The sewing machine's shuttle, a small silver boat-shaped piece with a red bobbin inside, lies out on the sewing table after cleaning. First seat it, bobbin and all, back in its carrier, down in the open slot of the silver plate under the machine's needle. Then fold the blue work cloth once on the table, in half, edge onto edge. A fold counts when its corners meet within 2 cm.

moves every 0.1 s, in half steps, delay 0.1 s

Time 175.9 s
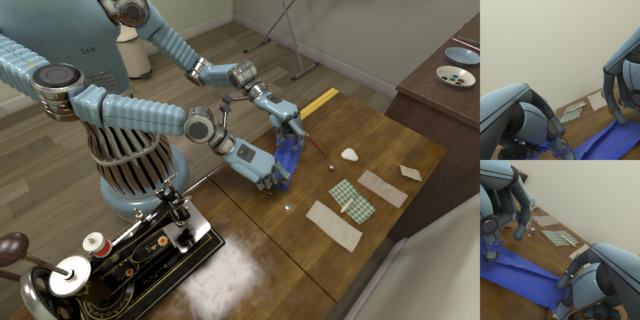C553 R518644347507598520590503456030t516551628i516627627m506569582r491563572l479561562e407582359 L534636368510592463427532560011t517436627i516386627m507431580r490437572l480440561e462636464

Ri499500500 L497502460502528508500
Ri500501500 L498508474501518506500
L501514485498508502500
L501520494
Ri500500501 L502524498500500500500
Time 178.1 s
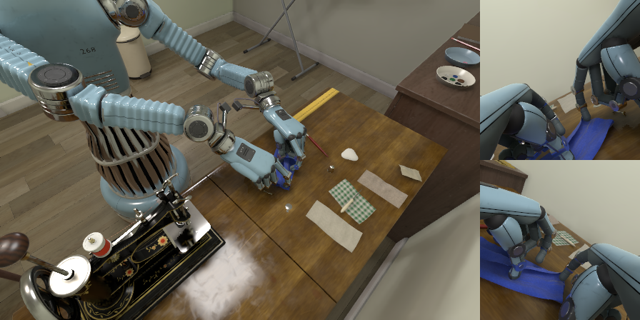C553 R518643347506598520590503456064t516529627i516649627m507569581r491563572l479561562e407582358 L533643358497593463439527575011t516436627i516386627m506431581r490437572l479440563e471630463

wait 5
R500502500
hold
R498502500
R498504500
hold
hold
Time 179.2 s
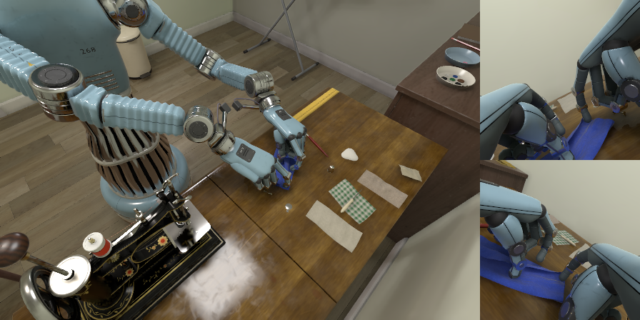C553 R518643347506598520590503456064t516529627i516650627m507569581r491563572l479561562e407582359 L533643358497593463439527575011t516436627i516386627m506431581r490437572l479440563e471630463

R500504500t500500499i500497500 L500490498
R498506500t500504502i500488500 L500478500
R495506503t500509501i500488500 L502468502t499500500
R491506504t500513501i500487501 L505468505t500499500
R489504505t500511499i500486501 L508472510
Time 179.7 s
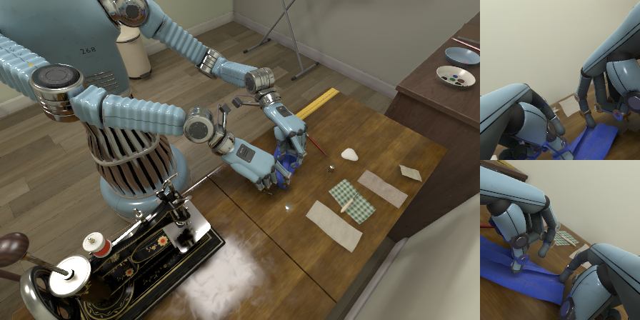C553 R518644348507598520590502456057t516532628i516642626m507569581r491563572l479561562e406582358 L534639359497593463439527575012t516437627i516386627m506431581r490437572l479440563e472629463

R489504505i500486501 L512480516
R489506505i500487501 L514488519
R489506505t500504499i500487501 L517492521
R489506505t500509500i500487501 L516496519
R489506505t500512500i500488500 L514500517
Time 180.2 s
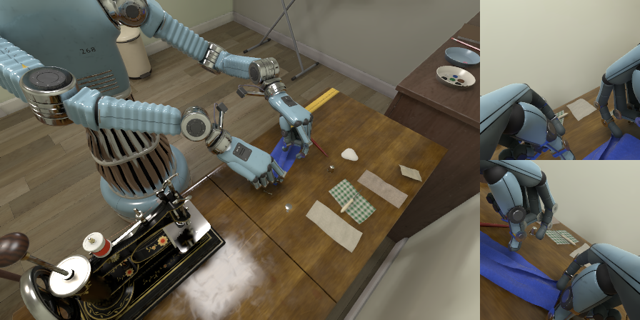C553 R516644348507598520590502456037t517543628i516625627m507569581r491563572l479561562e404581355 L537634363497593463439527575011t517436627i516386627m506431581r490437572l479440563e475625466

R489506506t500512500i500490500 L511500514
R489506505t500512499i500495500 L506500509
R489506505t500512499i500496501
R491504504t499511499 L500500500
R494496501t499500500i500496500r500500499
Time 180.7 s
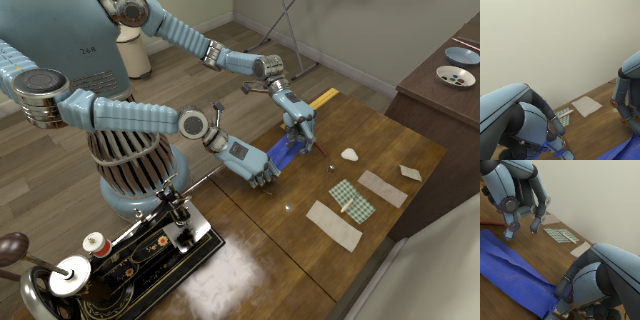C553 R514644349507598520590502456014t517560627i517612627m506570581r491563572l479561562e403581352 L540634366497593463439528575011t517436627i516386627m506431581r490437572l479440563e475624468

R500486500t499503499i500499500r500501500
R503474497t499501500i500499500 Lt500501500
R503468497t499505500i500496500m501499497r500500497l501500498
R503474497t500501500i500500501m501499500r499500500l501500500
R504482499t499502500i500497500m500499499r500500499l501500499
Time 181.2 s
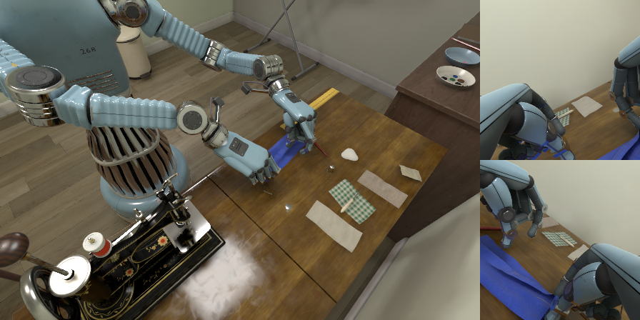C553 R514639349506598520590503456008t517565627i517609627m507569581r491563571l480561562e402578351 L540634366497593463439527575012t517437627i516386627m507431581r490437572l479440563e475624468

R502490500t499502499i500502500m500500501r500500502l500500502
Rr500500501
R498498500
Rl501500500
hold
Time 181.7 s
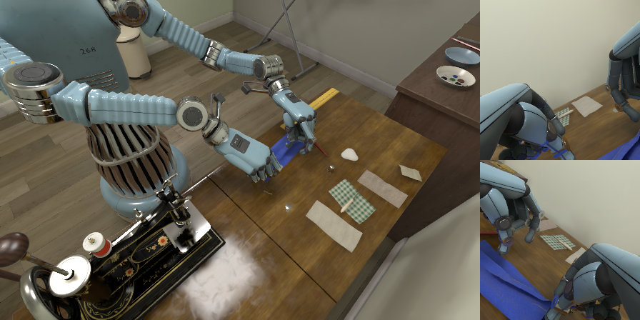C553 R514637349506598520590503456007t517567626i517610627m507570581r491563572l479561563e403576351 L540634366497593463439527575012t517437627i516386627m507431581r490437572l479440563e475624468

R500500500t499502501i500496500 L496500499t500495499i500505500
R507500496497502495500t499505500 L482502494509506504500
R515502495495502489500t499505500i499500500 L469506488518514508500i500505500
R517504494493502487500t499503500i500498500m500499498r500500498l501500499 L462506486521516512500t499496502i500504500
R515506495493502487500t499500501m500499500r499500500l501500500 L462508486521516512500t499496502i500501500
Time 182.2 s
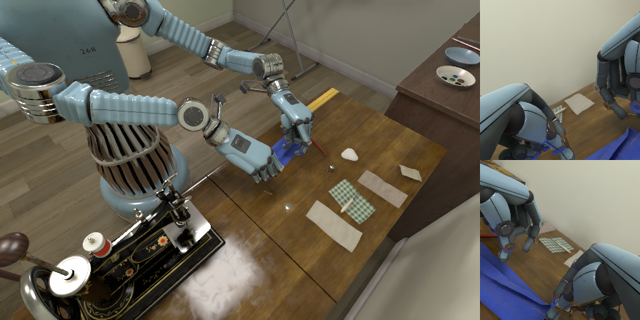C553 R516637348510598518590499455002t517570627i517607627m507570582r491563572l479561563e403577352 L536635365492595470442521579005t518433626i516390627m507431581r490437572l479440563e478622468

R512508497t499501500i500499500 L467508489521514510500t499498499i500503499m500500498r500500497l501500498
R506510499499500496500t499500501i500498500m500500497r500500498l500500499 L471510490518512508500t499501500i500502500m500499500r500500499l501500500
R502512500t499499499i499499500m500501500r500501500l501500500 L482514494511508506500t499500500i500501500
R500514500 L491514496i500502500m500500498r500500499l501500499
R500512500t499496499r500500501l501500501 L496516501t499501500i500501500m500499500r500500501l500500501
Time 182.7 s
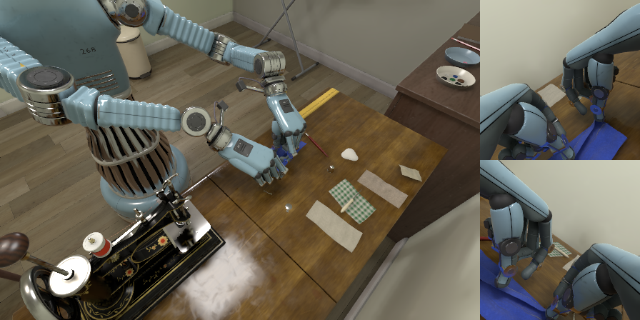C553 R519640347517597515589492455000t518574628i517606627m506568581r491563571l479561562e404581354 L528638363482597488451502587000t518429628i516392627m506432581r491437571l480440562e483616464

R500512500t499499499m500501500 L498518500t499501500
R500512500t499500500i500499500m500501500 L498518500t499502499i500501500r500500501
R498512500t499501500 L500514500t498502499m501499500
L500508500
R498502500 Lt499500500
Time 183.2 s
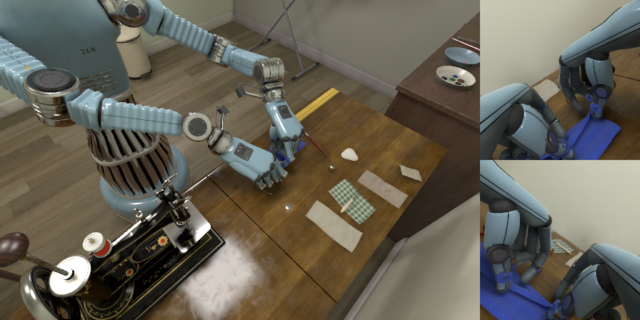C553 R519643347517597515589492455000t517571626i516606627m507569581r491563572l479560563e405583356 L527643363481597488451502587000t517428627i516393627m507431581r491437572l479440563e482618464

hold
hold
Rt500504500i501495500 Lt499500500
Rt500507500
hold
Rt499506499i500495500
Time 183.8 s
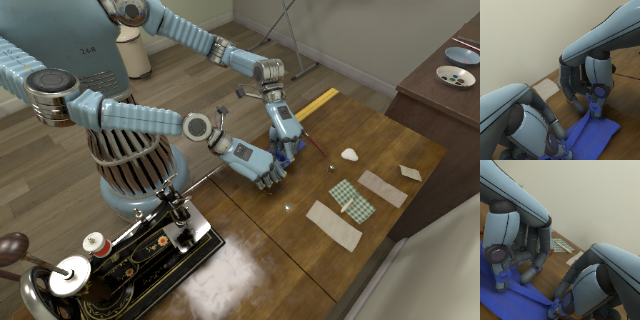C553 R519643348517597515589492455000t517574627i517604628m507570581r491563572l479560563e405583356 L527643363481597488451502587001t516429627i516393627m507431581r491437572l479440563e482618464

Rt499500499i500495500
Rt499501499i500495500
Rt499503499i501495500
R500500500t499499500i501495500
Rt499504500i501495500
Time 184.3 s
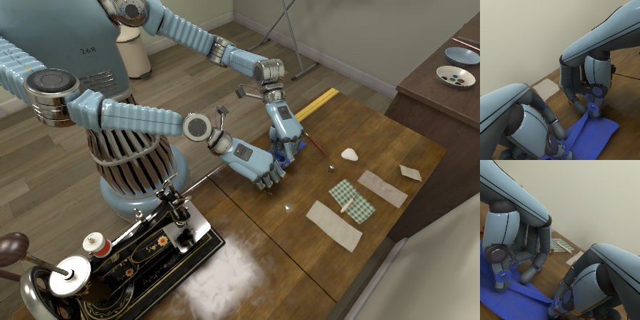C553 R519643347516597515589492455000t518576627i518599628m507570581r491563572l479560563e405583356 L527643363481597488451502587001t516430627i516393627m507431581r491437572l479440563e482618464

Rt499499500i500495500
Ri500495500
Rt499505499i500495500
Rt498503499i500495500
Rt498500499
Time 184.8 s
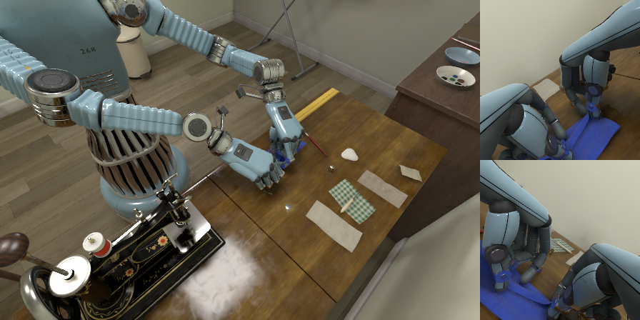C553 R519643347517597515589492455000t518575627i518593628m507570581r491563572l479560563e405583356 L527643363481597488451502587001t516430627i516393627m507431581r491437572l479440563e482618464

Rt498507498
Rt498502499
Rt498496501i500498499
Rt499500498i501494498m501499499r500500499l501500499
Rt499503498i501492497m501499496r500500496l501500497
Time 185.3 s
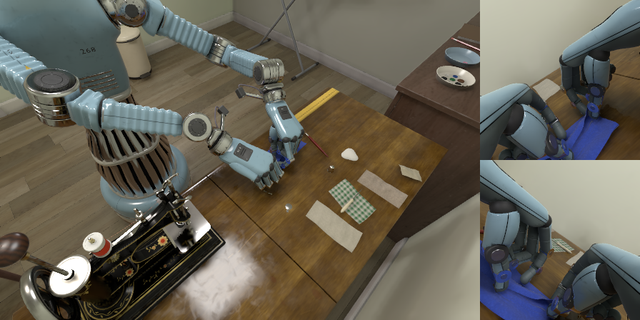C553 R519643347517597515589492455000t518576627i518592628m506569582r491563572l479560563e405583356 L527643363481597488451502587001t516430627i516393627m507431581r491437572l479440563e482618464

Rt498504497i501492497m501499496l501500496
Rt498505498m500499496r500500496l501500496
Rm500499496r500500496l501500496
Rm500499496r499500496
Rr499500496l500500497
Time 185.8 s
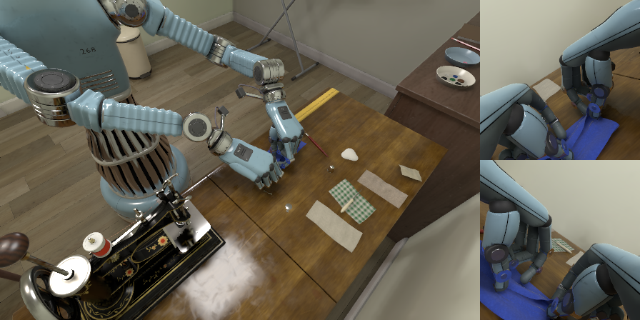C553 R519643347517597515589492455000t518575626i518590627m507568580r491562566l480561557e405583356 L527643363481597488451502587001t516430627i516393627m507431581r491437572l479440563e482618464

Rm500499496r499500496l500500497
R500498500r500500496l500500497 Lt500500501i500499500
R500492498r500500496l500501497 L496500501
R502486498m500499496r500501497l500501497 L494500499498500502500
R501482496 L494498499
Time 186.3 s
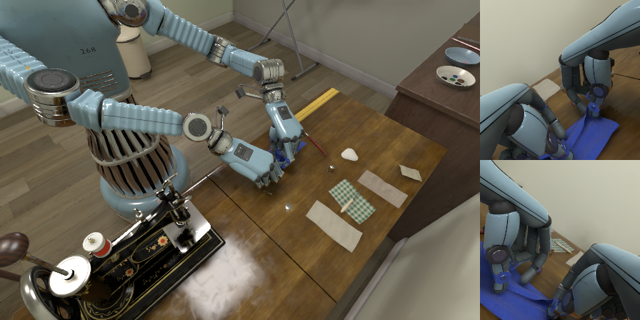C553 R519643347517597515589492455000t518575626i518590627m507568579r491562561l479561553e405583356 L527644363481597488451502587003t516431628i516392627m507430581r491437572l479440563e482618464

R501482496r499502499 L494498499
R502488498r499502499
Rm501499496 L498500500
Rr500502499
hold
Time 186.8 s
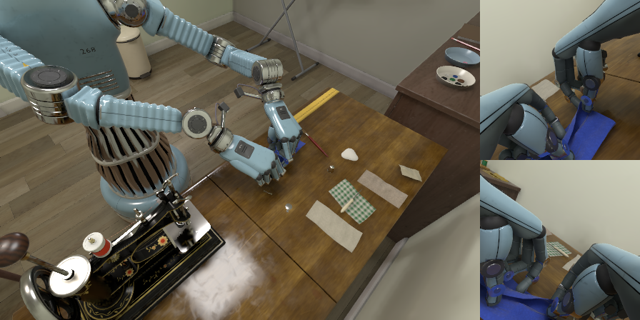C553 R520640347516597515589492455000t518575626i518590627m507568579r490564558l478562551e405581355 L526643362480597487451502587004t516431628i516392627m507430581r491437572l479440563e481618464

Rm500499496
hold
Rm500499496 L503498497501502504500
Rm500499496 L511496494502504508500
Rm500499496 L517496492504508507500
Rm500499496 L518496496503518503500
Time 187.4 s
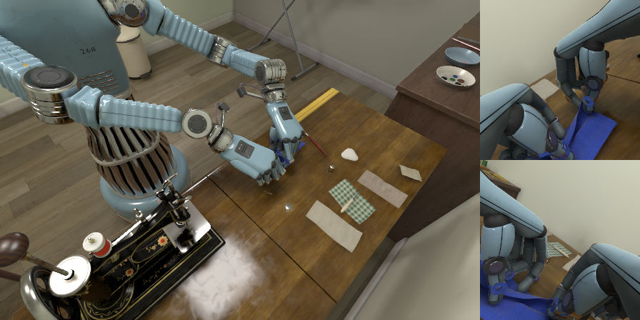C553 R520640347517597515589492455000t518575626i519590627m507569576r490565558l478562551e405581355 L527643362477597488453500588004t516431628i516392627m507430581r491437572l479440563e483617463

Rm500499496 L517496502500528498500
Rm500499496 L513498505501534494500
Rm500500496 L510498508502536491500
Rm500500496 L508498510502536489500
Rm500500496 L507498513502532489500
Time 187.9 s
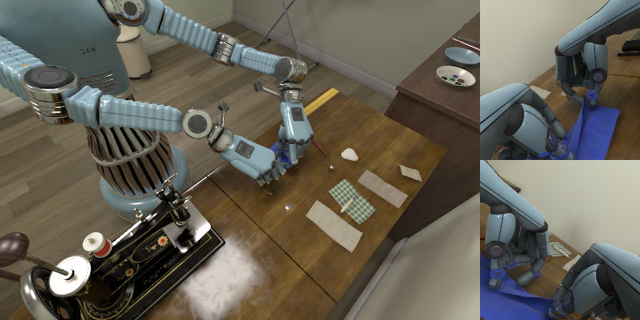C553 R520640347517597515589492455000t517575626i519590627m507569572r490565558l478562551e405581355 L531643363477597496477498597004t516431628i516392627m507430581r491437572l479440563e488612456

Rm500500496 L507498515502526489500
L508498517501522487500
Rm500499497 L508498517501520487500
L507498513500516490500
hold
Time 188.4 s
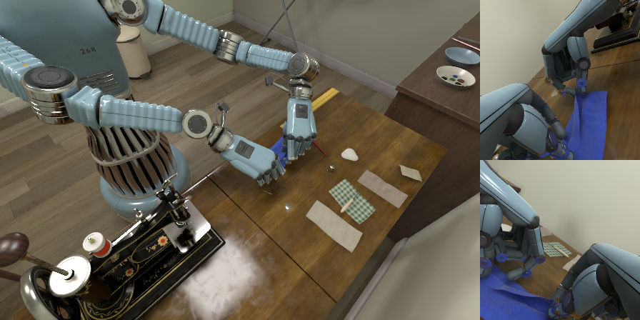C553 R520640347517597515589492455000t517575626i519590627m507570568r490565558l478562551e405581355 L534643367488599502502499600004t516431628i516392627m507430581r491437572l479440563e490608453

hold
hold
hold
R498496498502500500500 L496486501500490500500
R498492498506500499500 L496474501502480500500
R498488500508500498500 L494476499502474498500
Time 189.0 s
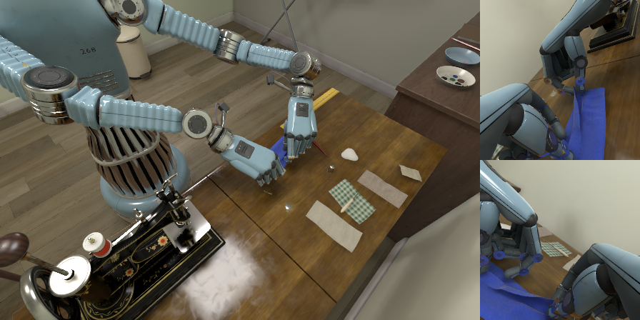C553 R520640347517597516589492455000t517575626i519590627m507569567r490565558l478562551e405581355 L534642368490599502502499600004t516431628i516392627m507430581r491437572l479440563e490608454

R498490500508500498500 L493484497500470498500
R498492500508500498500 L491488498500470498500
R498492500508500498500 L491488498500470498500
R498490500508498498500 L491490498500468498500
R498490500507498496500 L491492498502468498500
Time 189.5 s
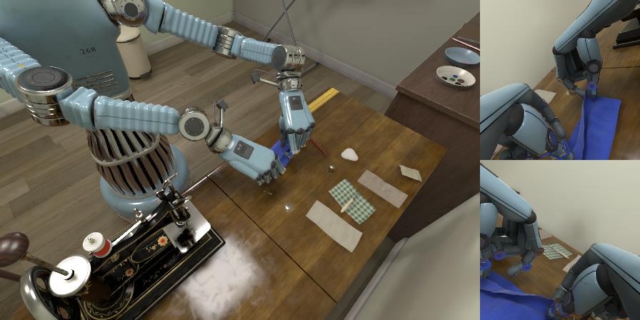C553 R520637347518596523589494454000t517575626i519590627m507569567r490565558l478562551e404580353 L533637367491600500475498597004t516431628i516392627m507430581r491437572l479440563e488609463

R498490500507500496500 L489492498502470498500
R496492501506500499500 L491492498500472498500
L496496499
R500498500 L498498498500496500500
hold
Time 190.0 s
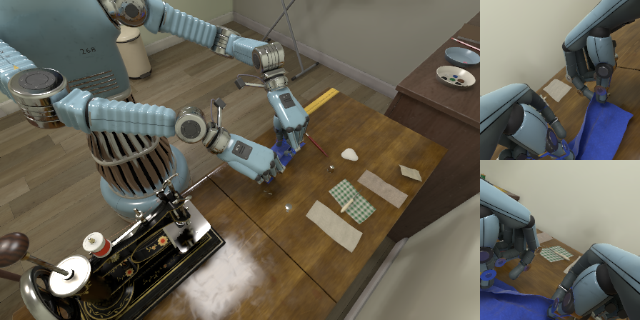C553 R519635347519594528589495455000t517575626i519590627m507569567r490565558l478562551e402580351 L531635367493600498452498588004t516431628i516392627m507430581r491437572l479440563e486610466

hold
hold
hold
L498498500
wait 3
L490506500504494491500
L480512500511490483500
